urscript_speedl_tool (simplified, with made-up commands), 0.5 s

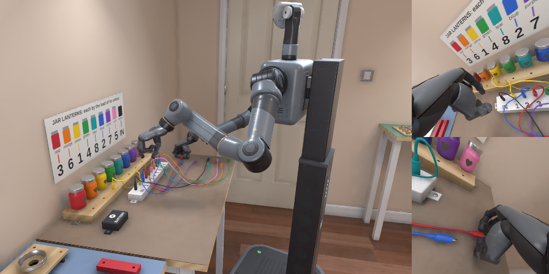R -126 619 1491, 0 100 0, -84 0 54, 5, tips 17 31 107, 25 62 109, 6 44 75, -13 40 66. L -224 429 1063, -11 99 -2, 97 11 24, 9, tips 24 -25 124, 25 -66 125, 6 -35 75, -12 -33 68. Base. Camera 617, 0 31 95, 100 -1 0

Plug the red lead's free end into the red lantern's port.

right: speedl(in_tool([-0.001, 0.001, -0.001, 0.00, 0.00, 0.00]), a=5)
right: rq_move(253)
right: set_thumb([0.000, 0.004, -0.002])
right: set_index([-0.001, -0.008, -0.003])
right: set_middle([0.000, 0.000, 0.000])
right: set_ring([0.000, 0.000, 0.000])
left: speedl(in_tool([0.000, 0.000, 0.000, 0.00, 0.00, 0.00]), a=5)
left: rq_move(231)
left: set_thumb([0.000, 0.000, 0.000])
left: set_index([0.000, 0.000, 0.000])
left: set_middle([0.000, 0.000, 0.000])
left: set_ring([0.000, 0.000, 0.000])
set_base([0.000, 0.000, 0.000])
